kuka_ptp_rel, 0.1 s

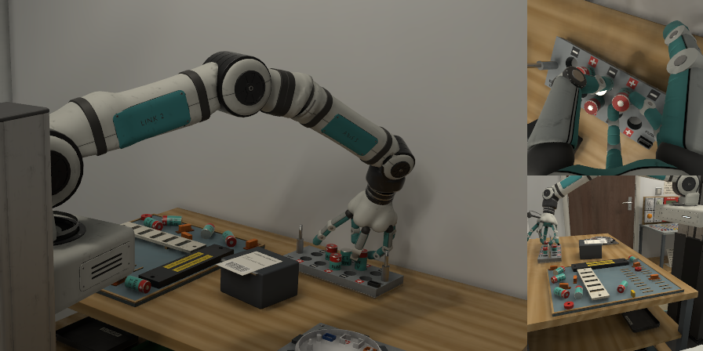R joints 30 67 52 29 59 89, 749 -280 69, 29 32 -90, -63 -65 -43, 36, tips 0 -23 144, 89 -29 145, 19 20 146, -18 20 146, -89 -29 145. Torso joints 739. Base. Camera -782 -792 644, 87 43 -26, 45 -89 4

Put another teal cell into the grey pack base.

PTP_REL {A1 0.00, A2 0.30, A3 -0.09, A4 0.07, A5 -0.19, A6 -0.12}
GRIP(20.8)
